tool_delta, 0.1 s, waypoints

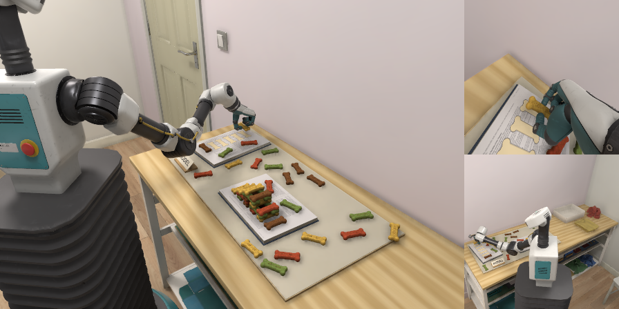R 19 686 1372, 1 100 -1, 82 0 57, 7, tips 18 32 106, 18 63 107, 6 45 64, -11 42 58, -22 41 52. Base. Camera 734, -2 51 86, 100 5 0

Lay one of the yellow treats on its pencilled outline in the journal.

R494500500500500500493t500503499i500497499m500500501r500500500l501498501 B500500501
